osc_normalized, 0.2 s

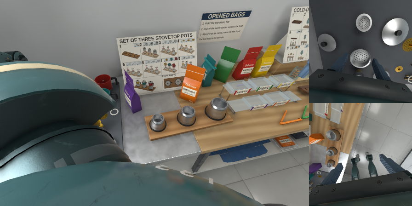R 477 -54 376, 0 0 -100, 0 -100 0, 110. L 45 725 77, 1 1 -100, -65 -76 -2, 71. Base. Head 45 47. Camera 86 56 537, 48 48 -73, 71 -71 0

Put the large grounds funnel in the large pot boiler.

[0.000, 0.000, 0.000, 0.000, 0.000, 0.000, -1.00, -0.004, -0.005, -0.001, 0.009, 0.009, 0.000, 0.01, 0.000, 0.000, 0.000, 0.000, 0.000]
